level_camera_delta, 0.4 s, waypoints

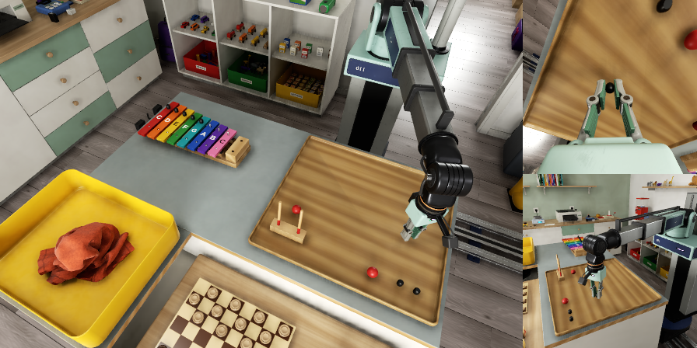R 396 759 437, 0 100 0, -97 0 -25, 14. Camera 812, 0 76 65, 100 0 0

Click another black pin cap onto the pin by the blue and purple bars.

R375465593500519499487
